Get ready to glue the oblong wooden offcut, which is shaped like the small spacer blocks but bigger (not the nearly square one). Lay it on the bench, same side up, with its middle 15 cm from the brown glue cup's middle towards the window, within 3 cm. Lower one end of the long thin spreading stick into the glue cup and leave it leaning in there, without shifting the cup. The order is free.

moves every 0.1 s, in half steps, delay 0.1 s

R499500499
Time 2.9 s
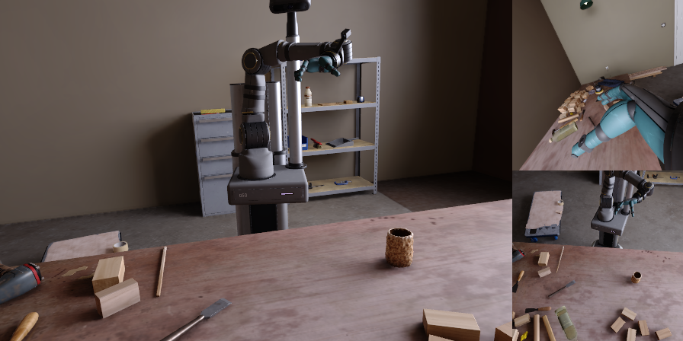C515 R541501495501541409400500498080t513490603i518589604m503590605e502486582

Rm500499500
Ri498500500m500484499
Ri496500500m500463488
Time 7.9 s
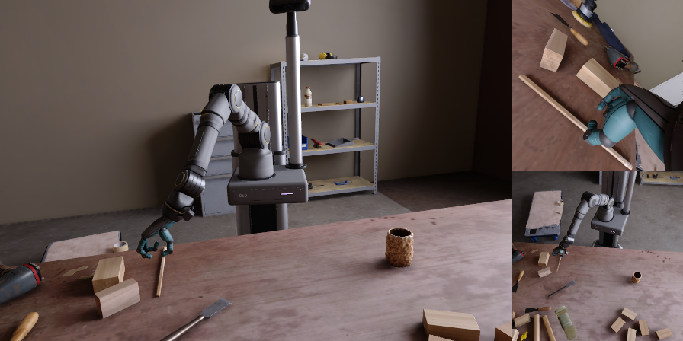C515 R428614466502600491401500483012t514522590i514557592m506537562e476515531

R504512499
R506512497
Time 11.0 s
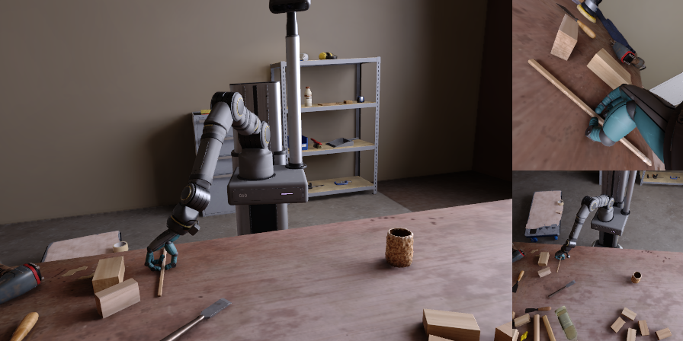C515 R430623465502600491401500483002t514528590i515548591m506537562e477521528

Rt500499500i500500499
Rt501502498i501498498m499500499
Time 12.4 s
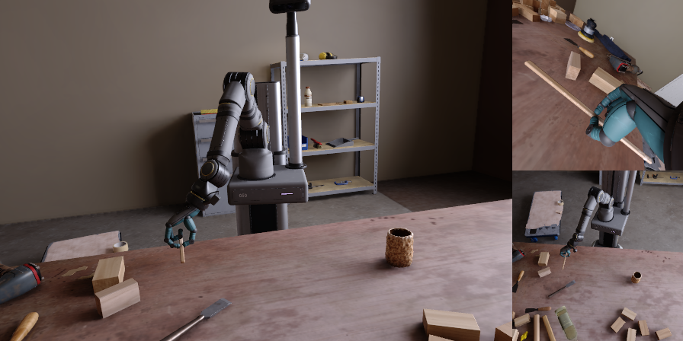C515 R450604464504595470402498480001t514528590i516546592m506537554e490504537

R622450496459494494500
R623452494461494493500
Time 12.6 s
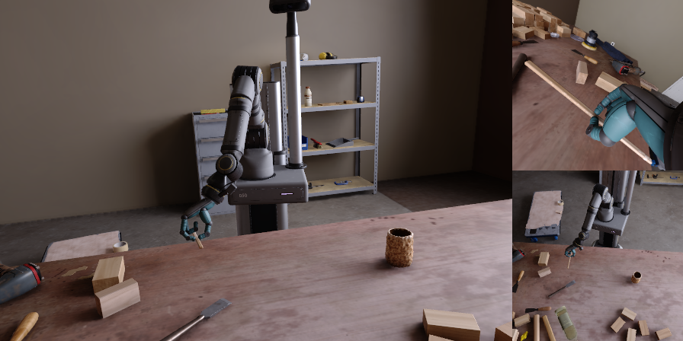C515 R461599463506591459402497478001t514528590i516546592m506538553e496500541

R622452493461494493500
R622452493462492492500
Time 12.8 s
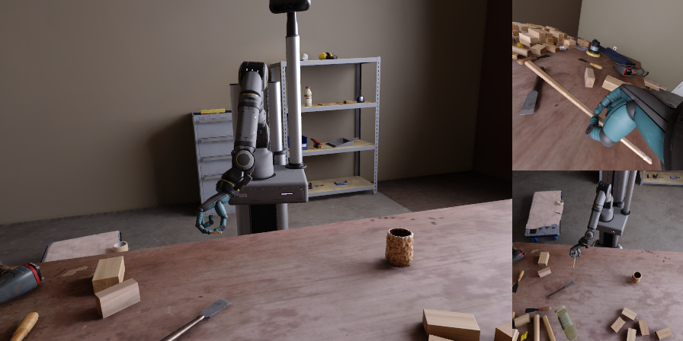C515 R472595462508585449403496477001t514528590i516546592m506538553e500498545

R622452493464490487500
R623454492467486485500
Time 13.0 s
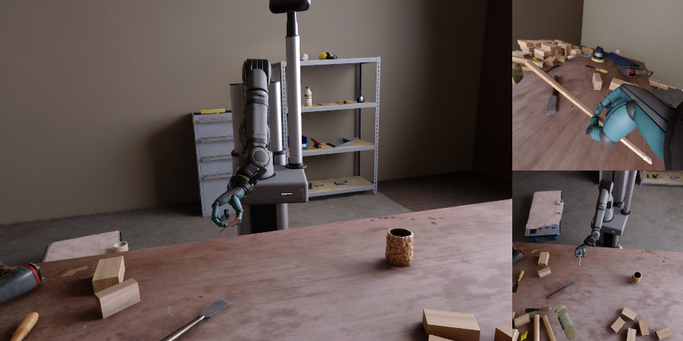C515 R482591461512579440403495475001t514528590i516546592m506538553e502496548

R622456490469482482500
R622458490472478482500
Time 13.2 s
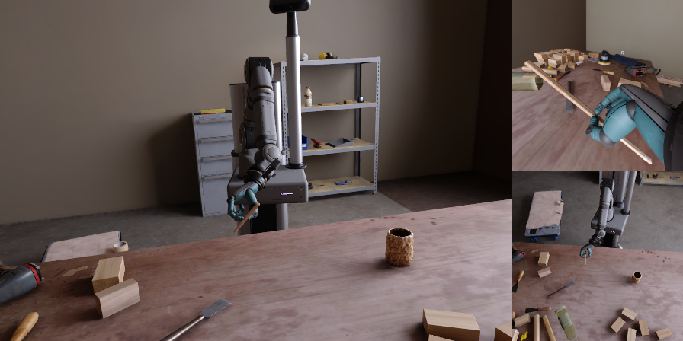C515 R491588461517574435404497472001t514528590i516546592m506538553e502495549

R622458490475476479500
R621460489478472477500
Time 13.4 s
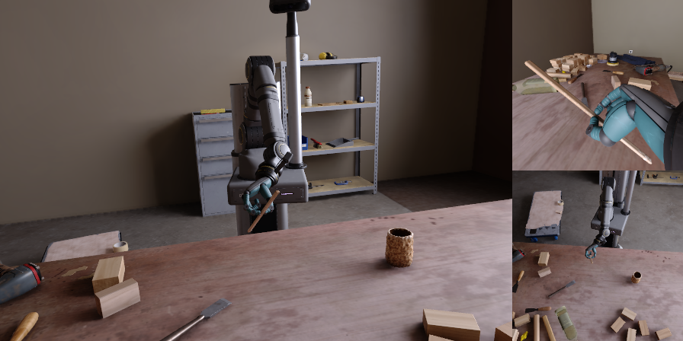C515 R504583459527566430407500464001t514528590i516546592m506538553e504494552

R619462487481468474500
R616466487483464473500
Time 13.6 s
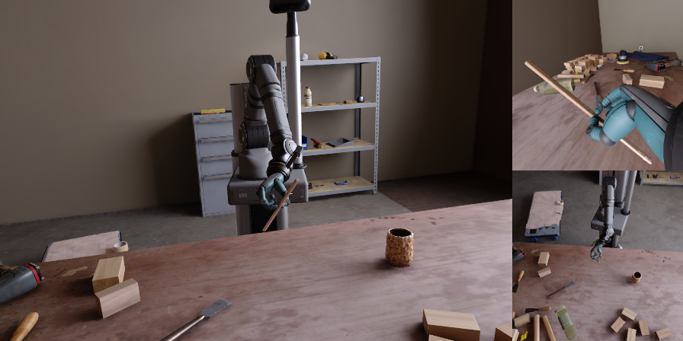C515 R515579458538559429410504456001t514528590i516546592m506538553e505493553

R612470486487462471500
R608472487490462471500
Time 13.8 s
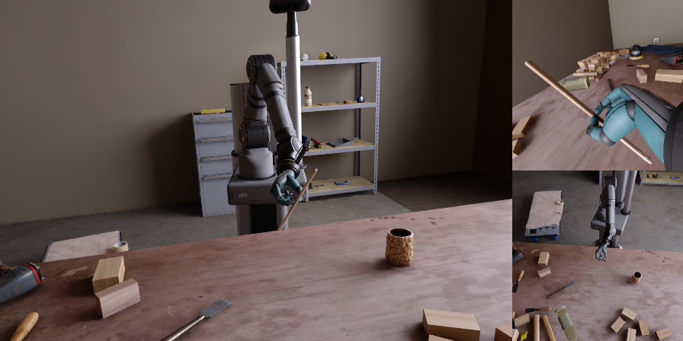C515 R526576457551552431417509446001t514528590i516546592m506538553e505493553

R600474486493462471500
R595476488494460473500
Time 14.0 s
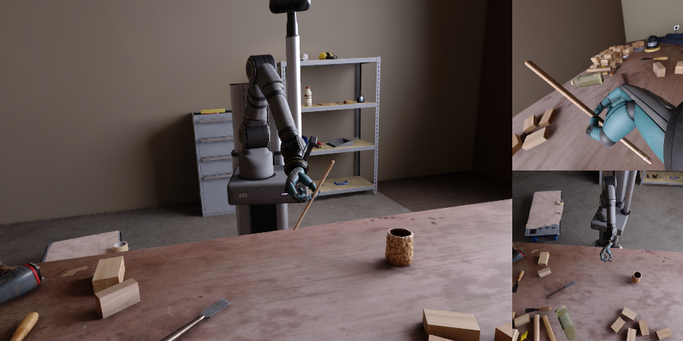C515 R533574456559547435422513439001t514528590i516546592m506538553e505494553

R591478486495460474500
R588480486497458476500
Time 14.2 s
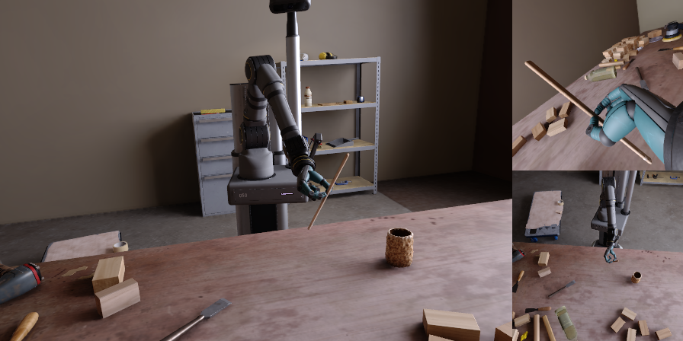C515 R542572455570541441431518430001t514528590i516546592m506538553e504494551

R585482486498458474500
R584482485498458474500
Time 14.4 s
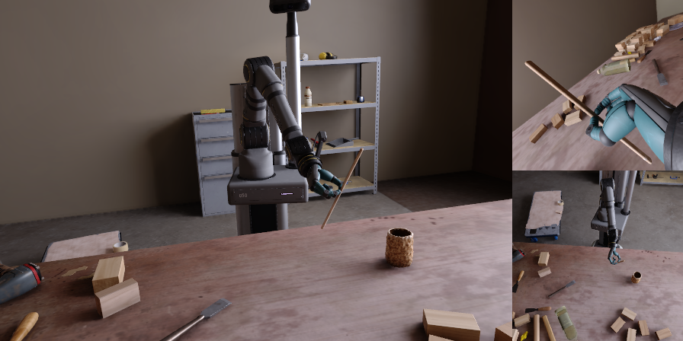C515 R550570454579535450442521422001t514528590i516546592m506538553e503495549

R584482485500458473500e471534448
R584484485498458474500
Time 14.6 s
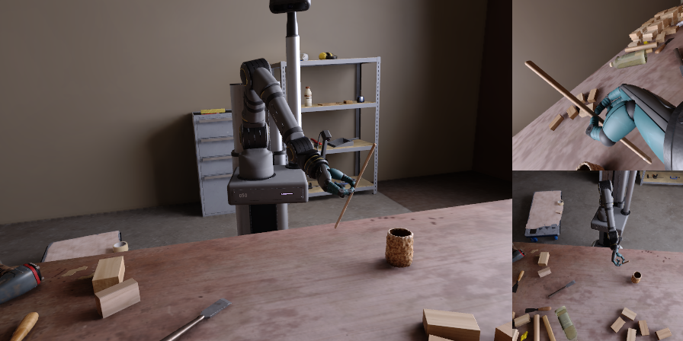C515 R560568453589527463457526414001t514528590i516546592m506538553e499499543

R584484485498458474500
R585484483498460474500
